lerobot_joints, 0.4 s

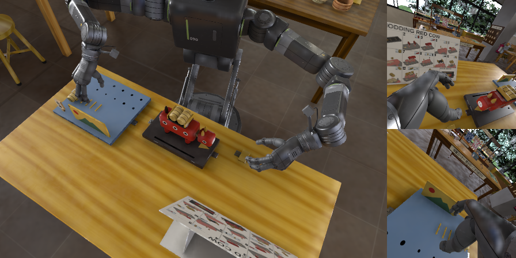R joints 123 78 -107 126 66 -76 65, 459 -342 96, -1 1 -100, 97 -24 -1, 74, tips 15 2 124, 24 91 125, 6 91 125, -10 40 66, -22 39 60. L joints 84 66 -64 77 130 -63 8, 566 303 155, -18 -77 -61, -98 22 1, 58, tips 15 -10 124, 24 -83 125, 6 -83 125, -10 -40 66, -22 -39 60. Torso joints 187. Base. Camera 1017 228 900, -53 -15 -83, -29 96 1
{"right_j1.pos": 123.5, "right_j2.pos": 78.4, "right_j3.pos": -106.6, "right_j4.pos": 126.1, "right_j5.pos": 65.7, "right_j6.pos": -75.8, "right_j7.pos": 64.7, "right_grip.pos": 77, "right_thumb_x.pos": 14.9, "right_thumb_y.pos": 2.1, "right_thumb_z.pos": 124.4, "right_index_x.pos": 23.7, "right_index_y.pos": 91.0, "right_index_z.pos": 125.2, "right_middle_x.pos": 6.1, "right_middle_y.pos": 91.2, "right_middle_z.pos": 125.3, "right_ring_x.pos": -9.7, "right_ring_y.pos": 40.0, "right_ring_z.pos": 66.0, "right_little_x.pos": -21.5, "right_little_y.pos": 39.1, "right_little_z.pos": 59.7, "left_j1.pos": 83.8, "left_j2.pos": 65.6, "left_j3.pos": -63.8, "left_j4.pos": 77.1, "left_j5.pos": 130.0, "left_j6.pos": -62.8, "left_j7.pos": 7.6, "left_grip.pos": 61, "left_thumb_x.pos": 14.8, "left_thumb_y.pos": -10.1, "left_thumb_z.pos": 124.4, "left_index_x.pos": 23.6, "left_index_y.pos": -83.0, "left_index_z.pos": 125.4, "left_middle_x.pos": 6.2, "left_middle_y.pos": -83.3, "left_middle_z.pos": 125.0, "left_ring_x.pos": -9.9, "left_ring_y.pos": -40.0, "left_ring_z.pos": 66.0, "left_little_x.pos": -21.6, "left_little_y.pos": -39.5, "left_little_z.pos": 59.6, "t1.pos": 187.1, "forward.pos": 0.0, "left.pos": 0.0, "turn_left.pos": 0.0}

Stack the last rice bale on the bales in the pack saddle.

{"right_j1.pos": 119.6, "right_j2.pos": 91.3, "right_j3.pos": -105.7, "right_j4.pos": 118.5, "right_j5.pos": 66.1, "right_j6.pos": -67.4, "right_j7.pos": 45.7, "right_grip.pos": 77, "right_thumb_x.pos": 15.0, "right_thumb_y.pos": 1.6, "right_thumb_z.pos": 124.4, "right_index_x.pos": 23.7, "right_index_y.pos": 91.2, "right_index_z.pos": 125.2, "right_middle_x.pos": 6.0, "right_middle_y.pos": 90.5, "right_middle_z.pos": 125.3, "right_ring_x.pos": -9.7, "right_ring_y.pos": 40.2, "right_ring_z.pos": 65.9, "right_little_x.pos": -21.2, "right_little_y.pos": 39.3, "right_little_z.pos": 59.1, "left_j1.pos": 83.8, "left_j2.pos": 65.5, "left_j3.pos": -63.9, "left_j4.pos": 77.0, "left_j5.pos": 130.0, "left_j6.pos": -62.8, "left_j7.pos": 7.6, "left_grip.pos": 60, "left_thumb_x.pos": 14.6, "left_thumb_y.pos": -10.7, "left_thumb_z.pos": 124.4, "left_index_x.pos": 23.6, "left_index_y.pos": -83.2, "left_index_z.pos": 125.4, "left_middle_x.pos": 6.2, "left_middle_y.pos": -83.4, "left_middle_z.pos": 124.9, "left_ring_x.pos": -10.0, "left_ring_y.pos": -40.2, "left_ring_z.pos": 65.3, "left_little_x.pos": -21.6, "left_little_y.pos": -38.8, "left_little_z.pos": 59.8, "t1.pos": 187.1, "forward.pos": 0.0, "left.pos": 0.0, "turn_left.pos": 0.0}
